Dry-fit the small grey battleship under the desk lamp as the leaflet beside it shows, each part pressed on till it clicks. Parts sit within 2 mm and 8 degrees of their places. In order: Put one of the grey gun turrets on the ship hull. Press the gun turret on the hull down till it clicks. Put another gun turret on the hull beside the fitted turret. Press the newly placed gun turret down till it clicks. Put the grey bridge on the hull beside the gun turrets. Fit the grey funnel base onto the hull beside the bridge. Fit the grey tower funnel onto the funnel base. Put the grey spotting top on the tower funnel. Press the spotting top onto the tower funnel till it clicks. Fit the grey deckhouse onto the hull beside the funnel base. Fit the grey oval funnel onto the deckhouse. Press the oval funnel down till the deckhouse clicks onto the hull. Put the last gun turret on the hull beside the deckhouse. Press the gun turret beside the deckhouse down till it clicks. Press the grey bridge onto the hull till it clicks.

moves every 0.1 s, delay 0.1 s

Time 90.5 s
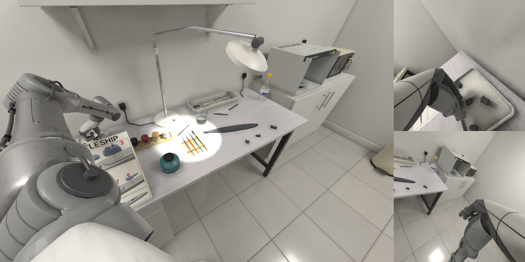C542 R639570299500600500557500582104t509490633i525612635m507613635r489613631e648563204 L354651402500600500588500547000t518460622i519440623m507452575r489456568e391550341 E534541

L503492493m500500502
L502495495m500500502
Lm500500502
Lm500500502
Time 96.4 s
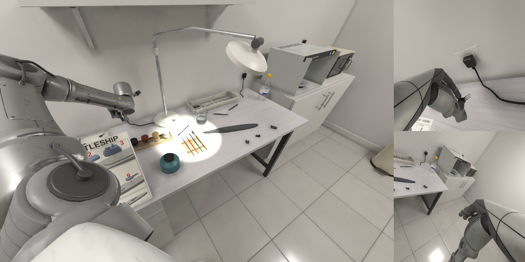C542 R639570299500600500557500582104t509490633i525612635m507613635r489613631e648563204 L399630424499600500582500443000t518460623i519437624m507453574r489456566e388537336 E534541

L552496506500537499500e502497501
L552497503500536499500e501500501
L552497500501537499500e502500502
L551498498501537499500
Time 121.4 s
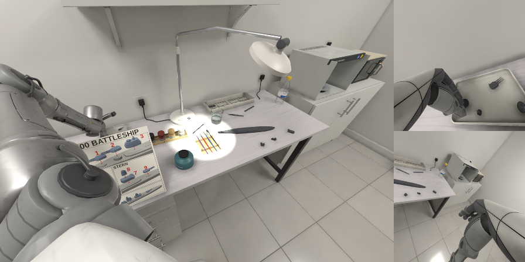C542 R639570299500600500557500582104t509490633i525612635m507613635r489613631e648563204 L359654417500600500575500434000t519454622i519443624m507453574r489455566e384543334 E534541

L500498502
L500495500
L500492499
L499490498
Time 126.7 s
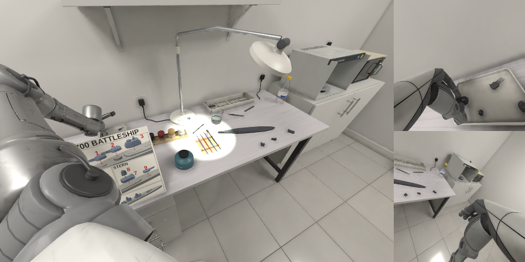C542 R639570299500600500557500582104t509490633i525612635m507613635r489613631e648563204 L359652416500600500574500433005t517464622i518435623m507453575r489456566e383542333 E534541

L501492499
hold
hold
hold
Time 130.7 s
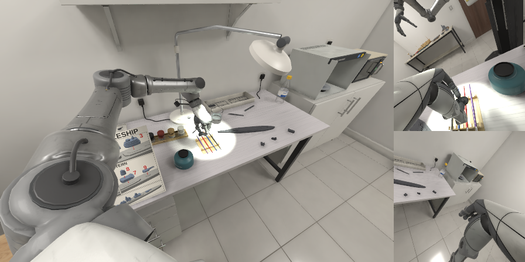C542 R639569299500600500557500582104t509490633i525612635m507613635r489613631e648563203 L506634397500600500433500575004t517464622i518435623m507453575r489456566e431555363 E534541

L499499499
L499500499
hold
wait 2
B502499500
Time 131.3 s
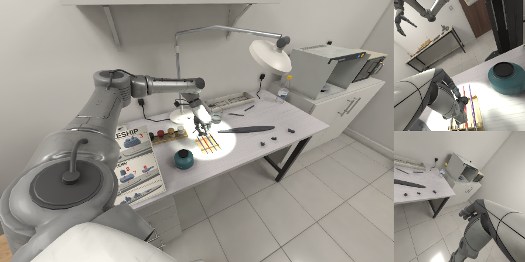C542 R639569299500600500557500582104t509490633i525612635m507613635r489613631e648563203 L506634397500600500433500575004t517464622i518435623m507453575r489456566e431555363 E534541

B508495500
L500499499 B518490499
B527485498
B535480498
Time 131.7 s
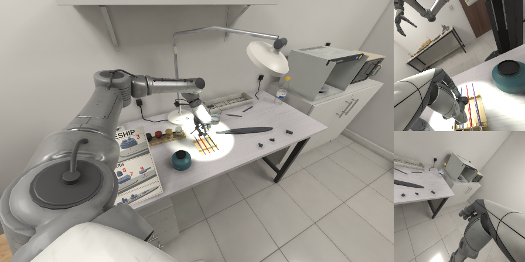C542 R640568299500600500557500582104t509490633i525612635m507613635r489613631e648563204 L507634397500600500433500575004t517464622i518435623m507453575r489456566e431555363 E535541

B541476497
B546474497
B550472497
B551471497
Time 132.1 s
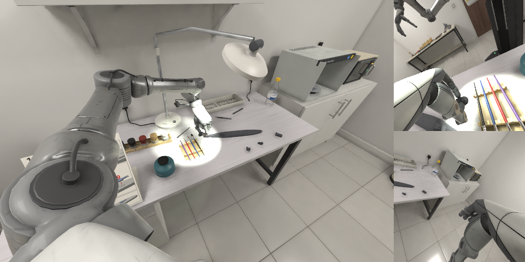C542 R639569299500600500557500582104t509490633i525612635m507613635r489613631e645563203 L506634397500600500433500575004t517464622i518435623m507453575r489456566e429555362 E534541

B551471497
B548472497
B545474497
B539478497
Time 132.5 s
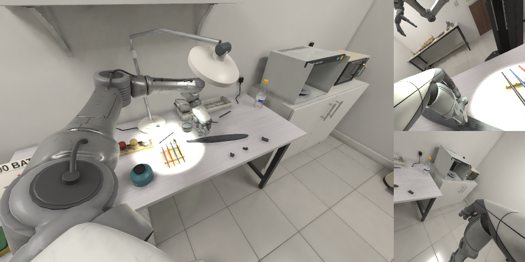C542 R639569299500600500557500582104t509490633i525612635m507613635r489613631e647563203 L505634396500600500433500575004t517464622i518435623m507453575r489456566e430555363 E534541

B532482498
B524486498
B516491499
hold
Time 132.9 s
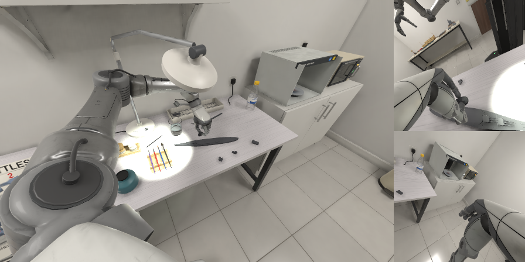C542 R638569298500600500557500582104t509490633i525612635m507613635r489613631e646563202 L505634396500600500433500575004t517464622i518435623m507453575r489456566e429555362 E534541

hold
hold
hold
hold
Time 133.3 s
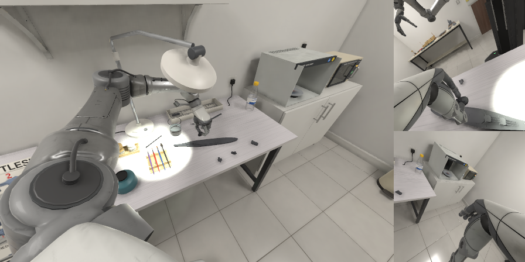C542 R639569299500600500557500582104t509490633i525612635m507613635r489613631e648563203 L506634396500600500433500575004t517464622i518435623m507453575r489456566e431555363 E534541

hold
hold
hold
hold
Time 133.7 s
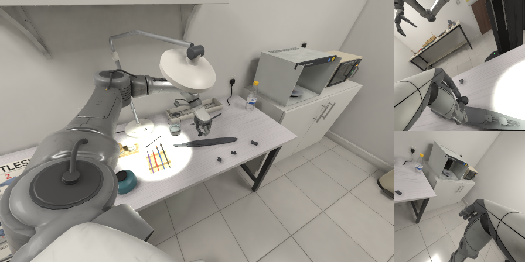C542 R639569299500600500557500582104t509490633i525612635m507613635r489613631e648563203 L506634396500600500433500575004t517464622i518435623m507453575r489456566e431555363 E534541

hold
L500503500500506500500
L501507501500513500500
L501512503500521500500
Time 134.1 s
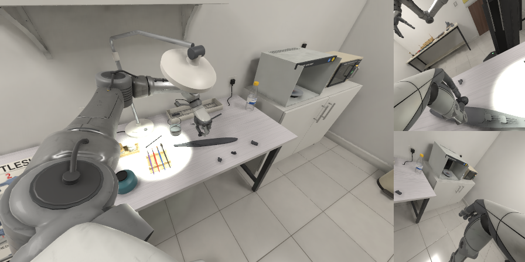C542 R639569299500600500557500582104t509490633i525612635m507613635r489613631e648563204 L506636397500600500441500580004t517464622i518435623m507453575r489456566e434557364 E534541

L500517504500527500500
L499519504500526500500
L498518503501522501500e534514503
L497514502501516501500
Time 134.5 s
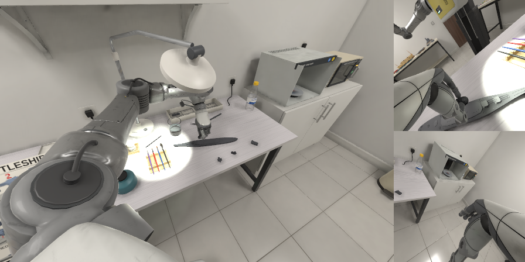C542 R639569299500600500557500582104t509490633i525612635m507613635r489613631e648563203 L506643399501600499470501595004t517464622i518435623m507453575r489456566e444563365 E534541

L497510502501510500500
L498505500500505500500
hold
L500499499
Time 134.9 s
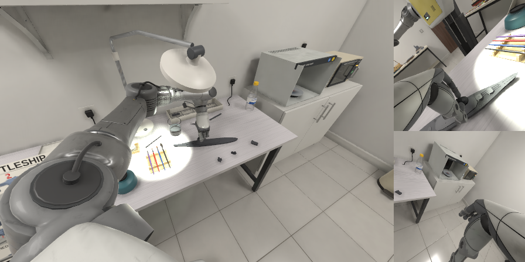C542 R639569299500600500557500582104t509490633i525612635m507613635r489613631e648563203 L505647400500600499483501599004t517464622i518435623m507453575r489456566e451566365 E534541

hold
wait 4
L498502499
L496505500501500500500
L495508500
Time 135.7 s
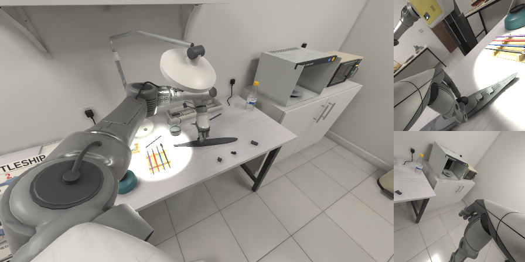C542 R639569299500600500557500582104t509490633i525612635m507613635r489613631e648563203 L505647400500600499483501598004t517464622i518435623m507453575r489456566e451566365 E534541

L496509499
L498507499
L499505499
L499504499
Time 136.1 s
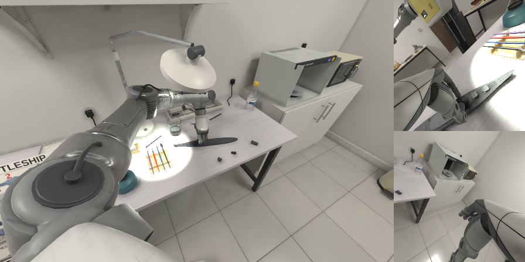C542 R639569299500600500557500582104t509490633i525612635m507613635r489613631e648563203 L503651400500600500483500599004t517464622i518435623m507453575r489456566e451569365 E534541

L499502499
L499501499
L499502499
L499502499
